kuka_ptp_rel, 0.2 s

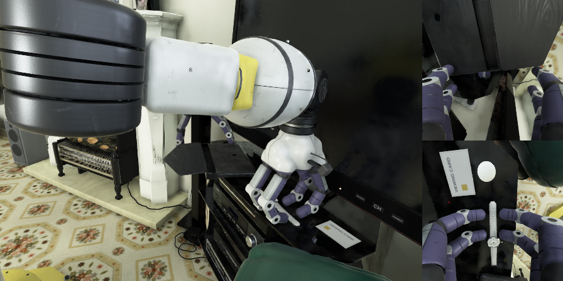R joints 86 10 -93 49 -92 83 26, 917 -138 -1, 0 0 -100, -97 -24 0, 32, tips 29 -29 210, 29 29 211, -29 29 211, -29 -29 211. L joints 57 47 -53 99 -115 91 -152, 774 388 20, 19 -9 -98, -95 24 -20, 202, tips 29 117 235, 29 -117 235, -29 -117 235, -29 117 235. Torso joints 387. Camera 616 -678 413, 16 93 -34, 99 -16 3

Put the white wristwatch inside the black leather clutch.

R: PTP_REL {A1 -0.06, A2 -0.08, A3 -0.02, A4 -0.15, A5 -0.01, A6 -0.05, A7 -0.07}
R: GRIP(31.5)
L: GRIP(192.9)
